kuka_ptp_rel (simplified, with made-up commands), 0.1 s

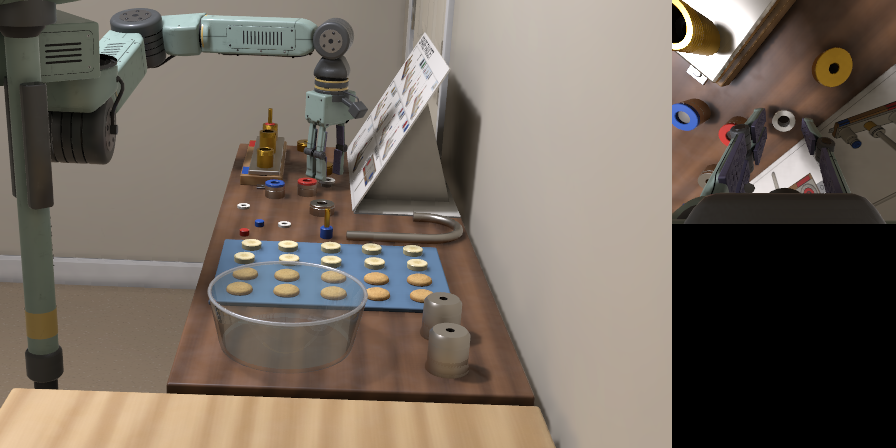R joints -53 103 86 98 76 92 36, 740 23 37, 0 0 -100, 99 13 0, 46. Torso joints 619. Base. Camera -377 -1419 558, 59 74 -33, 79 -61 5

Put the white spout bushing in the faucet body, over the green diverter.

PTP_REL {A1 0.00, A2 -0.23, A3 0.28, A4 0.14, A5 0.26, A6 -0.26, A7 -0.08}
